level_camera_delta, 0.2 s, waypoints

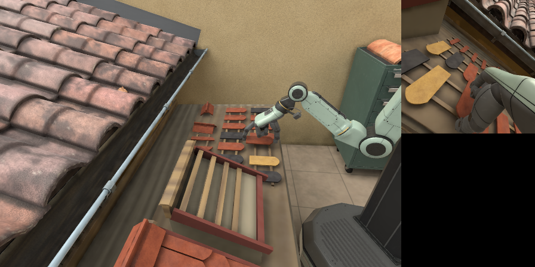R 235 614 819, 2 100 -1, -98 2 19, 72, tips 18 7 149, 27 50 77, 5 146 147, -13 45 71. Base. Camera 1468, -6 55 83, 99 10 0

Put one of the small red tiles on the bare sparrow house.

R500481500500500500485t499508500i500500500m500494502r500500500
